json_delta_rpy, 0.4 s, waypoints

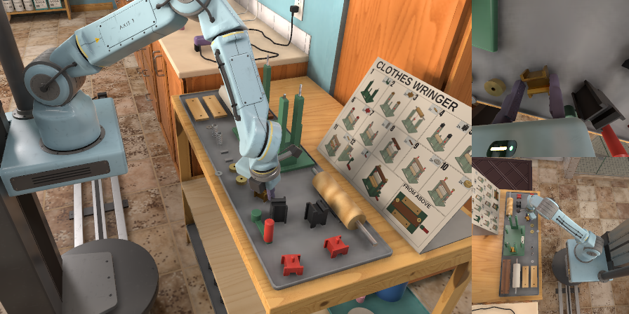R 494 -329 23, 23 14 -96, 49 -87 -1, 42. Base. Camera 176 -967 644, 28 76 -58, 94 -34 1

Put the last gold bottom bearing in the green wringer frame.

{"arm": {"position": {"x": -5.0, "y": -3.7, "z": 1.3}, "rotation": {"roll": 13.7, "pitch": -23.0, "yaw": -2.9}}, "base": {"forward": 0.0, "left": 0.6, "turn_left": 0.0}}
